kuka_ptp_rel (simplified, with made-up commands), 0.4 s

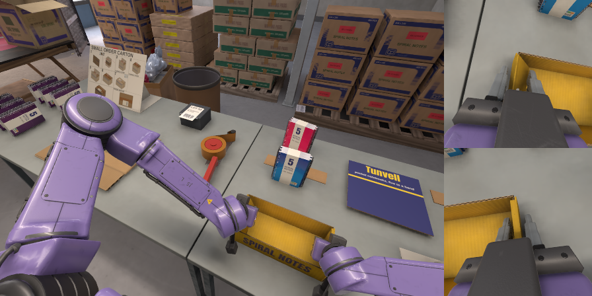R joints 111 31 43 126 -120 -72 133, 480 -123 27, 62 -2 -78, 2 -100 4, 27. L joints 112 36 44 129 -124 -70 135, 481 125 46, 64 -3 -77, 0 -100 5, 39. Torso joints 695. Base. Head 26 43. Camera 123 36 637, 66 32 -68, 44 -90 0

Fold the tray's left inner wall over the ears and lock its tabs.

R: PTP_REL {A1 -0.03, A2 -0.05, A3 0.02, A4 -0.08, A5 0.04, A6 0.03, A7 -0.04}
L: PTP_REL {A1 0.02, A2 -2.13, A3 -0.55, A4 -0.92, A5 2.11, A6 -2.27, A7 -0.40}
L: GRIP(33.5)
